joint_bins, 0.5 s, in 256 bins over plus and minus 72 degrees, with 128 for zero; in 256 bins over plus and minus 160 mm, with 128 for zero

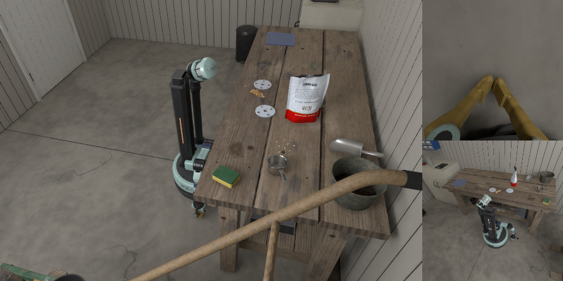R joints 90 71 94 0 15 -168, 59 -296 15, 0 0 -100, -98 21 0, 2. Torso joints 26. Camera 500 -1384 1771, -22 70 -68, 96 27 -3

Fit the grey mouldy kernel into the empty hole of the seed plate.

129 128 129 129 127 126 0 128
